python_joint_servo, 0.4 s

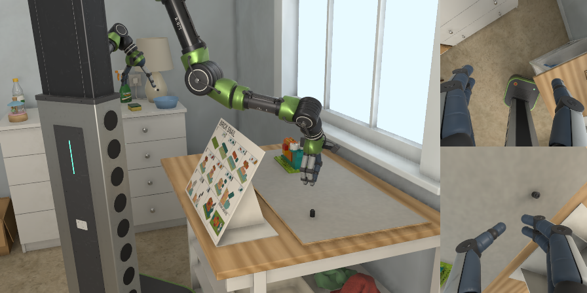R joints 84 13 67 35 -74 96, 175 -676 104, -10 2 -100, -99 14 10, 25, tips 0 -22 145, 12 21 146, -12 21 147. L joints 8 -2 122 37 -104 103, 475 220 331, 19 10 -98, 19 -98 -6, 126, tips 0 75 145, 12 -74 147, -12 -74 147. Torso joints 807. Base. Camera -1098 -1011 634, 84 44 -30, 45 -89 -4
right.servo_j([1.469, 0.226, 1.166, 0.609, -1.288, 1.673])
right.gripper.move(0.025)
right.move_thumb(0.000, -0.022, 0.145)
right.move_index(0.012, 0.021, 0.146)
right.move_middle(-0.012, 0.021, 0.147)
left.servo_j([0.142, -0.028, 2.129, 0.653, -1.812, 1.796])
left.gripper.move(0.126)
left.move_thumb(0.000, 0.075, 0.145)
left.move_index(0.012, -0.074, 0.147)
left.move_middle(-0.012, -0.074, 0.147)
torso.move(0.807)
base.move(0.000, 0.000, 0.000)

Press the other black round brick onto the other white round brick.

right.servo_j([1.616, 0.350, 0.884, 0.628, -1.269, 1.413])
right.gripper.move(0.026)
left.servo_j([0.142, -0.026, 2.127, 0.651, -1.812, 1.796])
